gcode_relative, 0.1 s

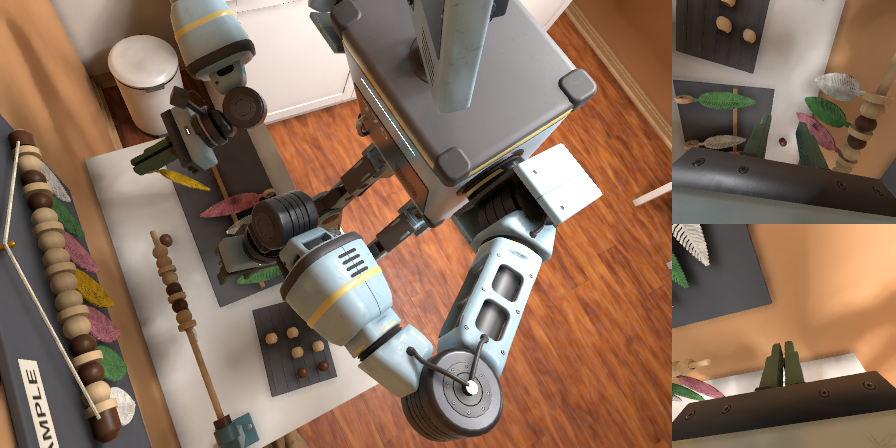R 543 -155 225, 93 -8 -37, -9 -100 -1, 5. L 487 87 183, 38 -4 -93, 91 -15 38, 36. Base. Camera 549 265 919, -34 -22 -92, -84 51 19

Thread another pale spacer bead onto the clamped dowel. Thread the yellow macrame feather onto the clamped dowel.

T1 G91 G1 X7.5 Y19.6 Z2.2 A-0.4 B-3.4 C-0.1 S0.0
T2 G91 G1 X-2.8 Y17.3 Z-17.5 A0.6 B3.8 C-0.8 S35.6
